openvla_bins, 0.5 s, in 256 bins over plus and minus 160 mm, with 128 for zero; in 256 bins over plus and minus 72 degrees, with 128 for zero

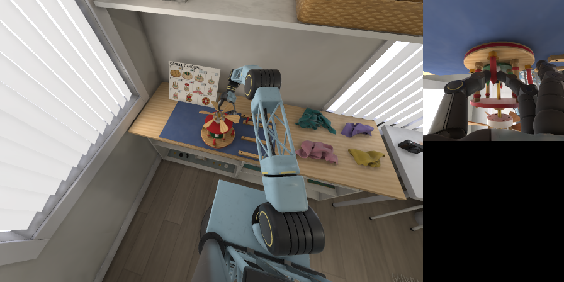R 80 -189 1044, -31 91 27, 88 38 -28, 8, tips 0 -17 175, 30 97 176, 0 15 177, -30 95 176. Base. Camera 899, 0 -51 -86

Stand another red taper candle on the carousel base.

128 127 127 128 128 128 17 128 119 131 128 128 128 128 142 134 128 128 128 128 128 128
